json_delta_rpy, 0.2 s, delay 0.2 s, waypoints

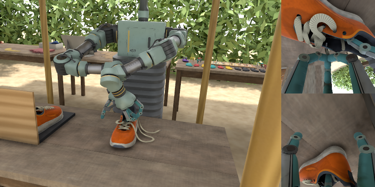R 380 -64 44, 6 6 -100, -27 96 5, 142, tips 0 -82 147, 71 41 147, -70 41 147. L 478 43 88, -30 45 -84, -71 -69 -12, 0, tips 0 6 134, 6 -4 135, -5 -5 135. Base. Camera 1448 172 535, -94 -11 -32, -13 99 5

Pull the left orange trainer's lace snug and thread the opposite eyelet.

{"right": {"position": {"x": 0.0, "y": 0.0, "z": -2.0}, "rotation": {"roll": -0.3, "pitch": 0.0, "yaw": 0.0}, "thumb": {"thumb_x": 0.0, "thumb_y": -0.5, "thumb_z": 0.1}, "index": {"index_x": 0.0, "index_y": -0.1, "index_z": 0.1}, "middle": {"middle_x": -4.9, "middle_y": -1.1, "middle_z": -1.2}}, "left": {"position": {"x": 0.3, "y": -2.0, "z": -6.0}, "rotation": {"roll": -6.7, "pitch": 0.6, "yaw": 0.8}, "thumb": {"thumb_x": 0.0, "thumb_y": -9.4, "thumb_z": -7.1}, "index": {"index_x": -11.9, "index_y": 7.4, "index_z": -10.1}, "middle": {"middle_x": 11.7, "middle_y": 8.4, "middle_z": -10.0}}}
